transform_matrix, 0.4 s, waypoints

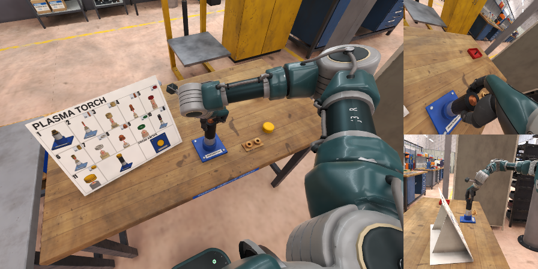R 503 -236 159, 1 0 -100, 44 -90 0, 40, tips 16 19 125, 24 73 125, 6 73 126, -10 42 56, -22 42 51. Base. Head -24 53. Camera 122 -34 660, 55 -24 -80, -40 -92 0
matrix: 0.900 0.436 0.008 0.503 0.436 -0.900 0.000 -0.236 0.007 0.004 -1.000 0.159; gripper: 0.040; thumb: 0.016 0.019 0.125; index: 0.024 0.073 0.125; middle: 0.006 0.073 0.126; ring: -0.010 0.042 0.056; little: -0.022 0.042 0.051
base: 0.000 0.000 0.000
head: -0.413 0.918

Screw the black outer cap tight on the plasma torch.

matrix: 0.486 0.874 0.004 0.504 0.874 -0.486 -0.001 -0.237 0.001 0.004 -1.000 0.158; gripper: 0.050; thumb: 0.015 0.013 0.125; index: 0.024 0.079 0.125; middle: 0.006 0.080 0.126; ring: -0.010 0.042 0.058; little: -0.021 0.041 0.053
